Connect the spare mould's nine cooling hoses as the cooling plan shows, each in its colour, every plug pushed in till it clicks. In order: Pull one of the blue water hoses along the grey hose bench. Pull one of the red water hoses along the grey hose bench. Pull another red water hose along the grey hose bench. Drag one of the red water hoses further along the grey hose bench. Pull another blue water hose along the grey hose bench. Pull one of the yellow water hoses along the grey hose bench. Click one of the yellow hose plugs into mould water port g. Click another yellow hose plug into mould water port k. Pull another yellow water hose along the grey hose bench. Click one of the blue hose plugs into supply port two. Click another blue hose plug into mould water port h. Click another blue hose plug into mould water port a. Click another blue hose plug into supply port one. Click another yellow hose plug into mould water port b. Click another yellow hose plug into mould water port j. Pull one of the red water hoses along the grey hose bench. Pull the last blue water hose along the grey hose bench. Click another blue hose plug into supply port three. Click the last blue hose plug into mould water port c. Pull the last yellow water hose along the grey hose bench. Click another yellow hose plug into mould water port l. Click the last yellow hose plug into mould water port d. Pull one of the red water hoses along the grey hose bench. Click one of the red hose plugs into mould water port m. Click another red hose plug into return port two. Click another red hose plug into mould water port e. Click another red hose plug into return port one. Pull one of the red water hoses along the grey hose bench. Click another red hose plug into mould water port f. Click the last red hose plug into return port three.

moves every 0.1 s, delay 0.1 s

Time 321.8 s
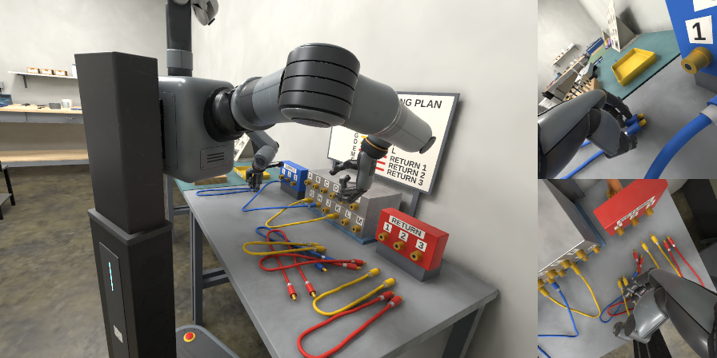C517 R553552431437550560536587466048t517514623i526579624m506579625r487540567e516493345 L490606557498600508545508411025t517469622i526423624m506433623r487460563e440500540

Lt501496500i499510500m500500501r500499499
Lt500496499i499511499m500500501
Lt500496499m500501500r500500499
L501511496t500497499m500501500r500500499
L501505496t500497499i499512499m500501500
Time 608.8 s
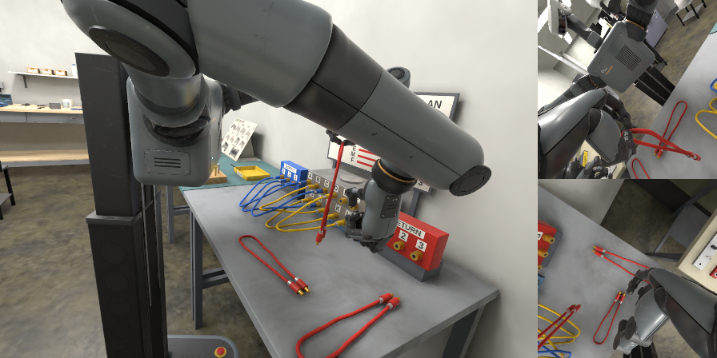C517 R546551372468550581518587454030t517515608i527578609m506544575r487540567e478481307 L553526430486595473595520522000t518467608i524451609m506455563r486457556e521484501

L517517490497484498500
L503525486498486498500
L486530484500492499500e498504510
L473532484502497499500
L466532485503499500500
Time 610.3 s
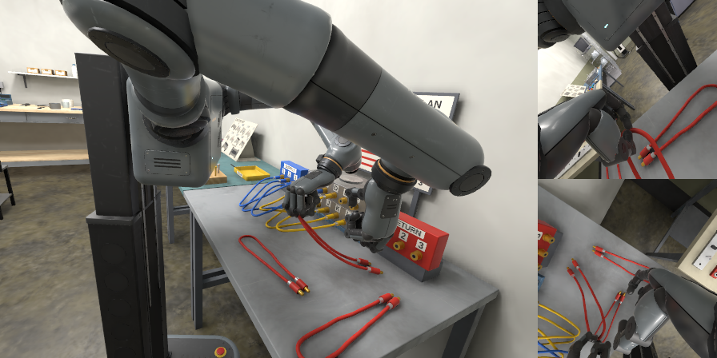C517 R546552372468550581518587454030t517515608i527578609m506544575r487540567e478482307 L521575405495599487589510544000t518467608i524451609m506455563r486457556e525495493

L476540489505501499500
L478541490504500498500
L479541491504500498500
L481538492503500498500
L484535493502500498500
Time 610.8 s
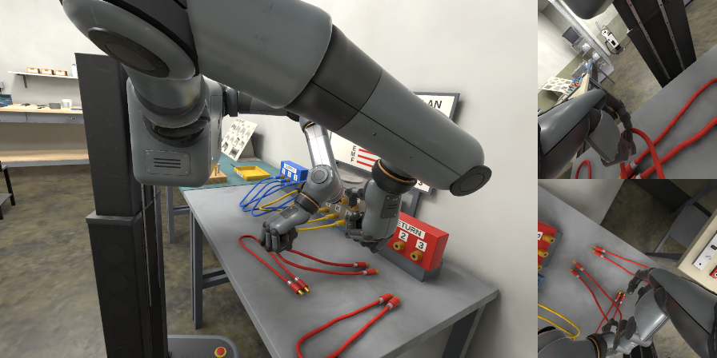C517 R546552372468550581518587454030t517515608i527578609m506544575r487540567e478482307 L508597399497600497590504544000t518468608i524451609m506455563r486457556e526505480

L486530494502500498500
L487524494501500498500
L487517494
L487510495500500499500
L490505497
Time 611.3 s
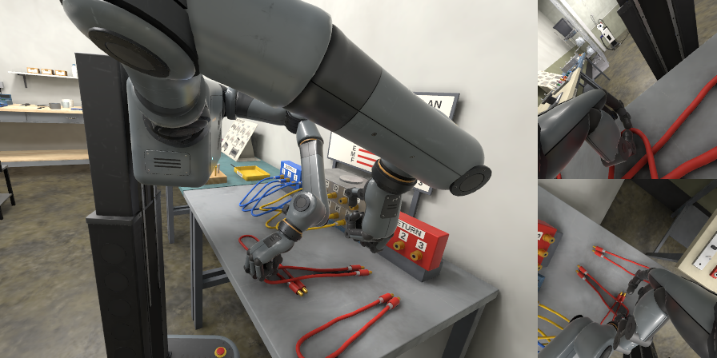C517 R546551372468550581518587454030t517515608i527578609m506544575r487540567e478482307 L501611395499600499590501544000t518468608i524451609m506455563r486457556e525512473

L493503498
hold
L499500500
hold
hold
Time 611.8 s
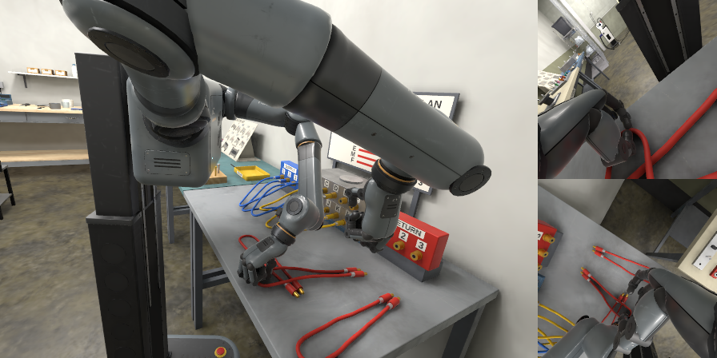C517 R546551372468550581518587454030t517515608i527578609m506544575r487540567e478482307 L499612394500600500590500544000t518468608i524451609m506455563r486457556e525513472

Lt502481492i499516488m500500501r500501501
Lt500496505i500498505m500501505r500502504
Lt499520514i502471514m500500506r500503509
Lt499525513i503461513m500501508r500501507
Lt500530510i504457509m500500507r500500506
Lt499534505i504460503r500500503
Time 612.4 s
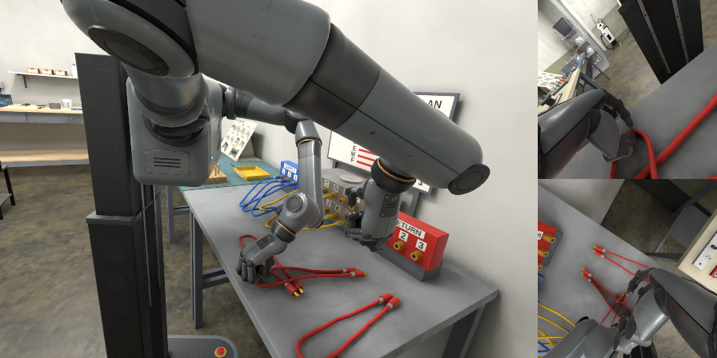C517 R545551373468550581519587454030t517515608i527578609m506544575r487540567e478481307 L498609393500600499590501544014t518475619i525433620m506456571r487459564e525511472

Lt499533501i503465499
Lt498532499i502476497m500500501
L506514504500500500500t498532498i499505501
L508513505t498528496i498515502
L508509504i498515502
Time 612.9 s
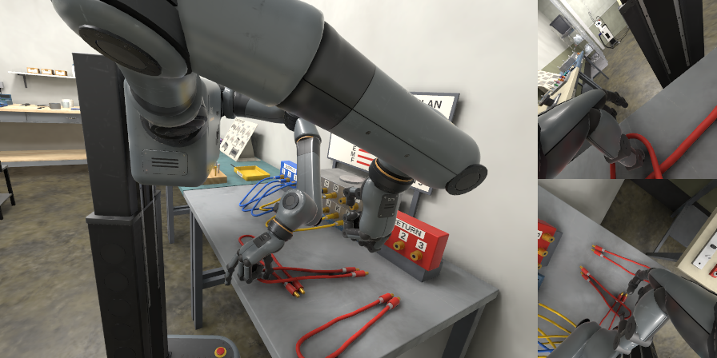C517 R544551372469550581519587454030t517515608i527578609m506544575r487540567e478482307 L497609393502600501590498544064t516509622i529399622m506456575r487460567e525510470

L505503502t500503498i499508500
L504499502t501479505i499518498m500500499r500500499
L504498502t501464505i498529493m500500497r500500497
L504495502i498526494
L505492502i499519495m500500497r500500497
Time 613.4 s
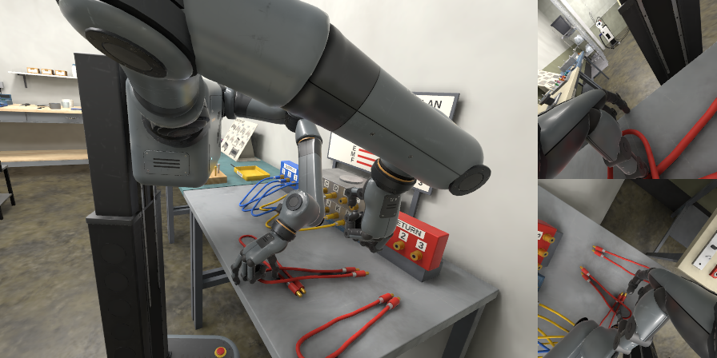C517 R545551372468550581519587454030t517515608i527578609m506544575r487540567e478482307 L499608394501600500589499545044t516500623i527422620m506456573r487460565e525509472

L501482501t501505498i502484504m500500503r500500503
L500467500t500512498i502481507r500500503
L499463500m500500503
L499472500
R500500500 L500484500
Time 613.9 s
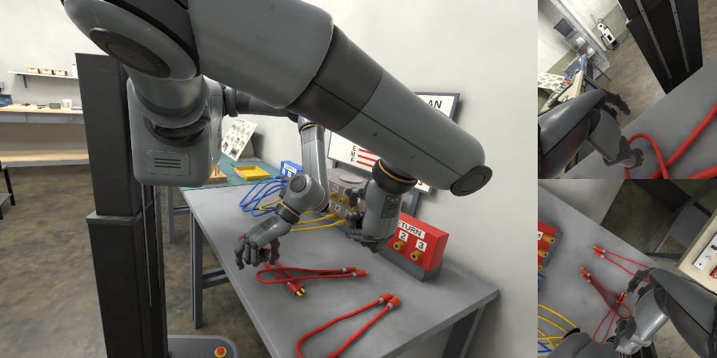C517 R545551372468550581519587454030t517515608i527578609m506544575r487540567e478482307 L499595395500600500590500544045t517495622i527412623m506456575r487460566e526499476

L501494500
hold
hold
L499500500
L503501501500501500500t501496495i500505493
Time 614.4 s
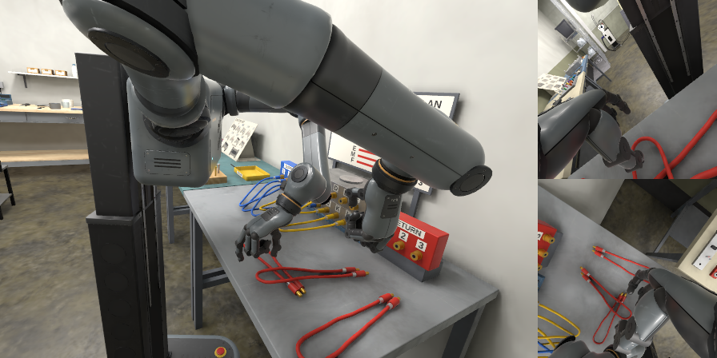C517 R545551372468550581518587454030t517515608i527578609m506544575r487540567e478482307 L500592394500600500590500544046t517496622i527411624m506456575r487460566e526498476

L511502502500502500500t501495493
L522505504500504500500t500495493i500504493
L534508505500506500500t500496493i500504493
L542509507500507500500t500495493i500504493
L546510508500508499500t500495494i500504494
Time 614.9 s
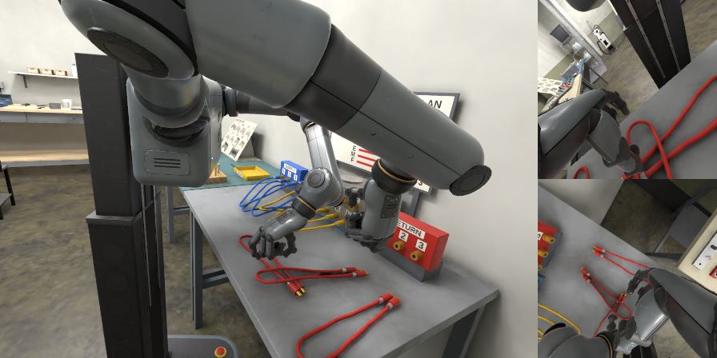C517 R545551372468550581518587454030t517515608i527578609m506544575r487540567e478482307 L514595398499600500593501536034t517488611i527420612m506456575r487460566e526503476

L546511508500508499500t500495496i500505497
L544510507500508500500t500495498i500505499
L537508506501507500500t500496500i500505500
L526506504501504499500t500495500i500505500
L514503502500502499500i500505500
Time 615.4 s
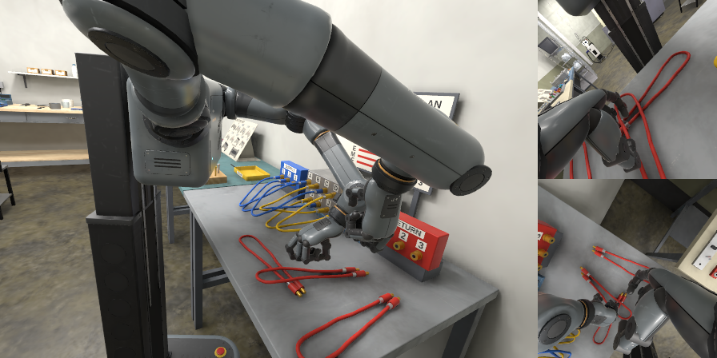C517 R546551372468550581518587454030t517515608i527578609m506544575r487540567e478482307 L535600402499600500597501524023t518481608i526427609m506456575r487460566e525511471

L505501501500501499500t500497500i500505500
Lt500498500i500505500
Lt500498500i500505500
Lt500497500i500505500
Lt500497500i500505500
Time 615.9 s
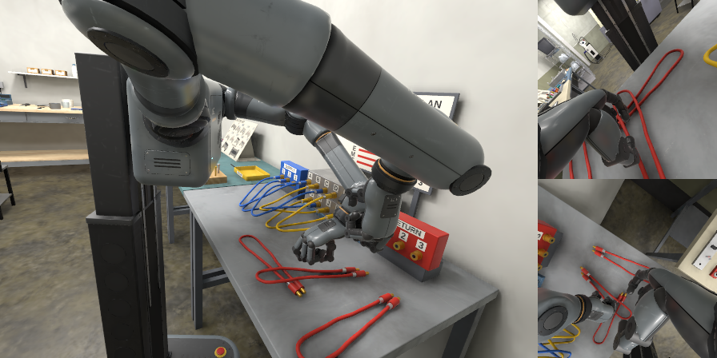C517 R545551372468550581518587454030t517515608i527578609m506544575r487540567e478482307 L536600402500600500597500523015t518477608i526435609m506456575r487460566e525511471

Lt500496500i500505500
Lt500496500i500505500
Lt500496500i500505500
Lt500496500i500505500
Lt500496500
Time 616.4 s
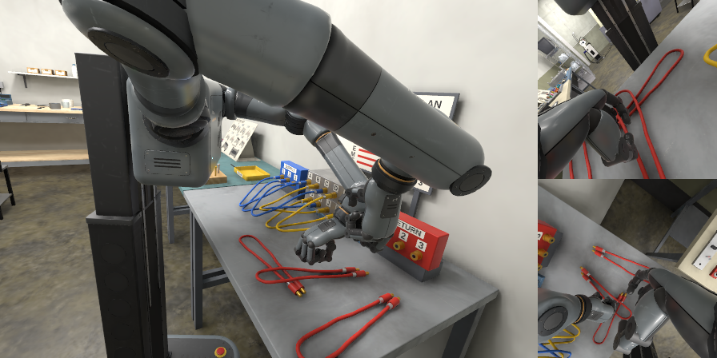C517 R545551372468550581518587454030t517515608i527578609m506544575r487540567e478482307 L536600402500600500597500523005t518471608i525443609m506456575r487460566e525511471

Lt500496500
Lt499496500
Lt499496500
L500503499t500498500
L499508498t501498498i500502498m500500499
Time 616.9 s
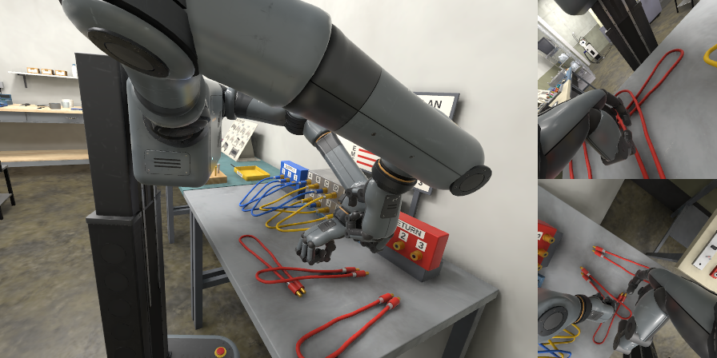C517 R545551372468550581518587454030t517515608i527578609m506544575r487540567e478482307 L536601402500600500597500523000t517466608i525445609m506456575r487460566e525512470

L499512498t500498499i500499500m500501500
L499514497t500498500m500501500
L499514497i500499501m500500501
L499514498
L500513499
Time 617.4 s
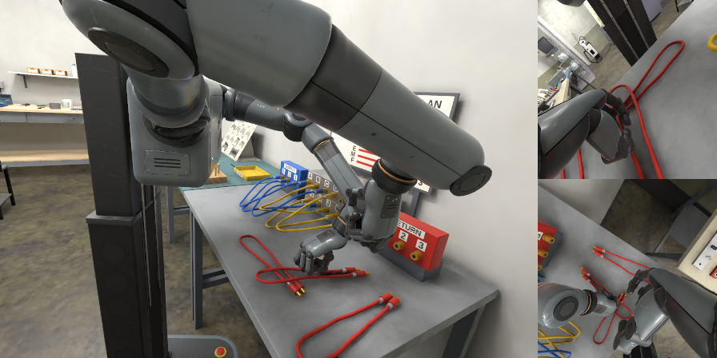C517 R545551372468550581518587454030t517515608i527578609m506544575r487540567e478482307 L536608401500600500597500523000t517463608i525444609m506456575r487460566e524518467

L499512499
L500509504
L502505511
L503503517m500500499
L503502521
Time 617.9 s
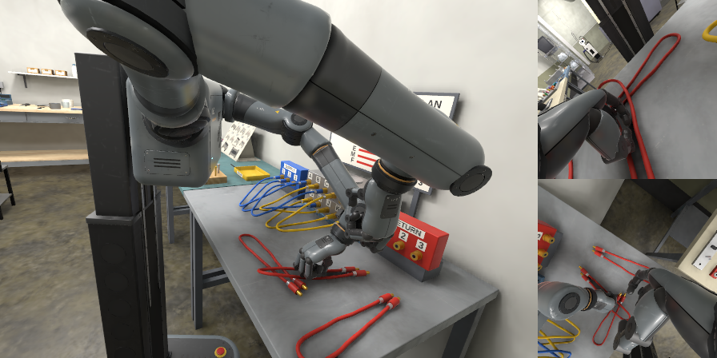C517 R545551372468550581518587454030t517515608i527578609m506544575r487540567e478482307 L536612404500600500597500523000t517463608i525444609m506456575r487460566e524520470

L503501521
L503500520
L503498519
L504494517e503488512
L504484511
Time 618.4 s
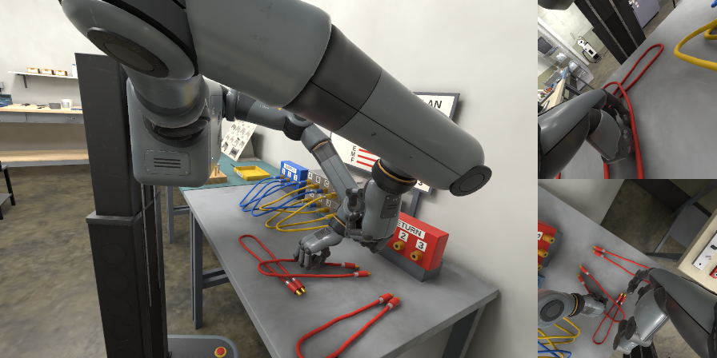C517 R546551372468550581518587454030t517515608i527578609m506544575r487540567e478482307 L538611415500600500597500523000t517463608i525444609m506456575r487460566e525515478

L503471502
L502468497
L502473496
L502483498
L501493499
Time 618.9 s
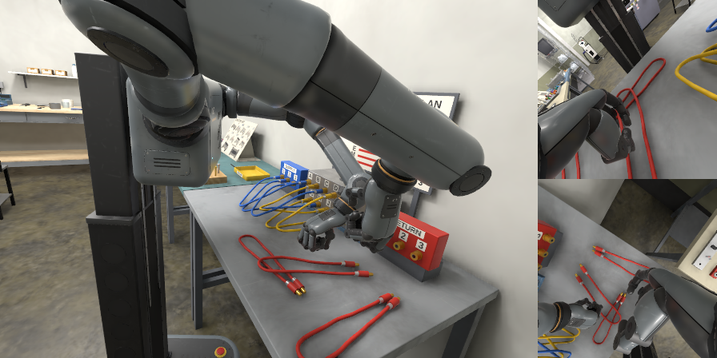C517 R545551372468550581518587454030t517515608i527578609m506544575r487540567e478482307 L539597415500600500597500523000t517463608i525444609m506456575r487460566e526506481

hold
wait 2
Rt500500501i500501502m500500501
Rt500496507i500507509m500501511
Rt500487514i501517515m500514533
Rt500477513i502522512m500544546
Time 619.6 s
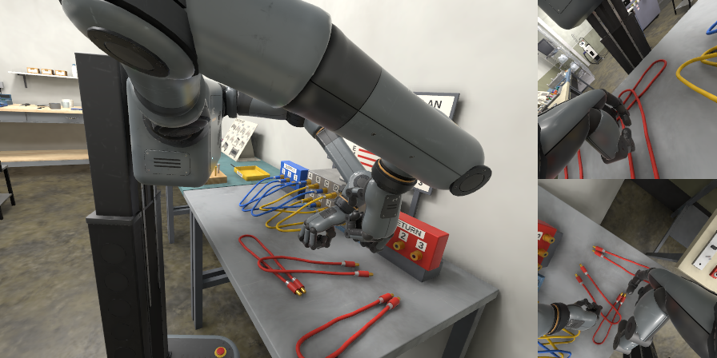C517 R545551372468550581518587454034t517513612i527583615m506544581r487540567e478482307 L539597415500600500597500523000t517463608i525444609m506456575r487460566e526506481

Rt500477507i501516506m500558537
Rm500544517
Ri500504499m500524501
Rm500510499
hold
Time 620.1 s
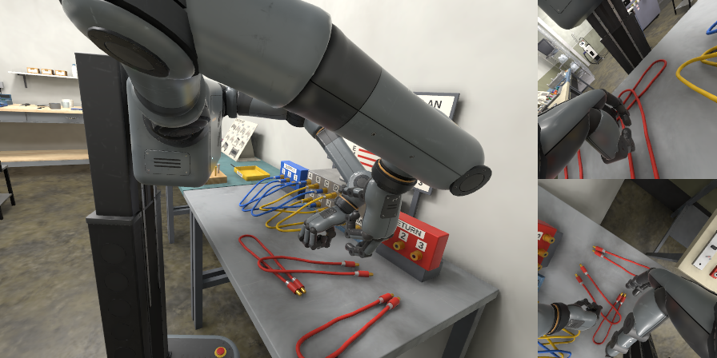C517 R545551372468550581518587454096t517488622i529603624m506602625r487540567e478482307 L539597415500600500597500523000t517463608i525444609m506456575r487460566e526506481

Rm500503500
Lt499504505i500493507m500500506
Lt499518513i502477515m500495523
Lt499537515i503460515m500472543
Lt501539510i504459507m500448543
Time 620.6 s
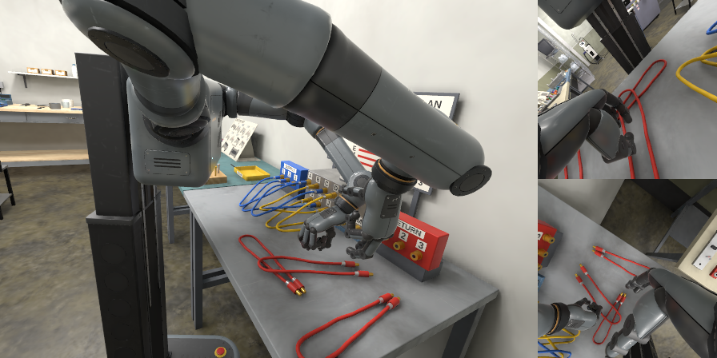C517 R545551372468550581518587454096t517488622i529602625m506607625r487540567e478482307 L539597415500600500597500523027t516480620i526421624m506451599r487460566e526506481

Lt501531502m500443525
Lt501517498i501488498
Lt500508498m500483499
hold
Lm500498500
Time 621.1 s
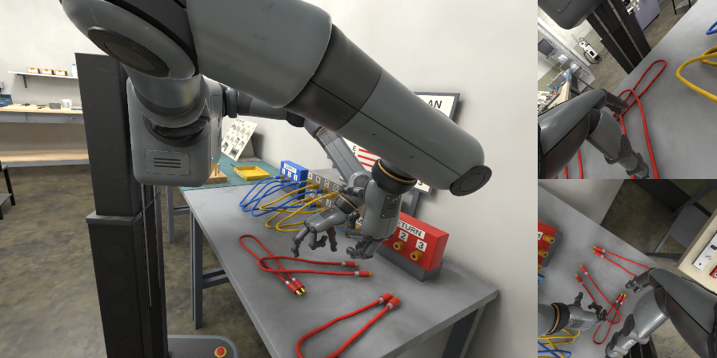C517 R545551372468550581518587454096t517488622i529602625m506607625r487540567e478482307 L539597415500600500597500523096t517512622i529396624m506393624r487460566e526506481

hold
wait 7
R501500499t500509502i500499500m500497500 L503494500500502500500t500490502i500503501m500503500
R501499497t500515502i499493500m500491500 L506489501500504500500t500485502i499508501m500509500
R501499496t500517501i499490500m500488500 L509488501500508500500t500483501i499511500m500512500
R501499496t500512500i499492499m500488500 L509490500501513500500t500488500i499509499m500512500
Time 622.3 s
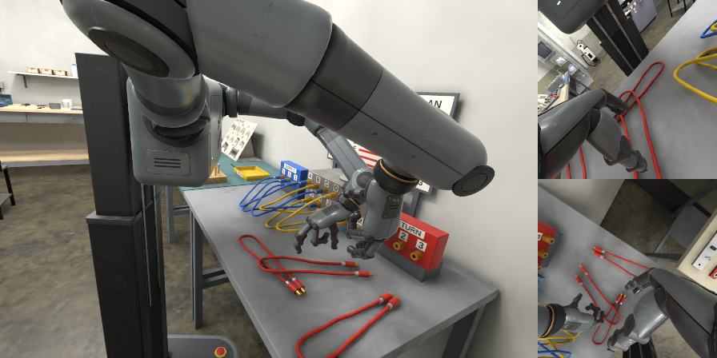C517 R546551371468550581518587454079t517501624i528595626m506599625r487540567e478482307 L542593415500600500599500516080t517499624i528404627m506401625r487460566e526505479

R501499497t500510500i499492499m500488500 L509492500501516501500t500489500m500512500
R501499498t500507500i499490500m500488500 L508495500501518501500t500491500i499506499m500512500
R501499498t500508500i499489500m500488500 L508496500501518500500t500493500i499511500m500512500
Rt500507500i500499500m500500499r500500499 L507497501501518500500t500493500i500502500m500499500
R501500499t501518498i500496500m500497499r500500497 L507497501500517500500t501483498i500505500m500503499r500500498
